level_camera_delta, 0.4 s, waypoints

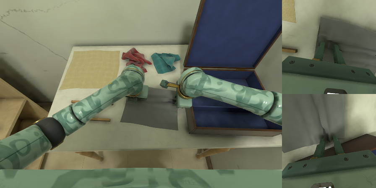R 166 540 305, 0 97 25, 8 -25 97, 26. L -29 542 319, 0 96 27, 99 3 -12, 27. Base. Head 0 58. Camera 565, 0 85 53, 100 0 0

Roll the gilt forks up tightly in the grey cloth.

R499473497493500500500 L499472495493507500500
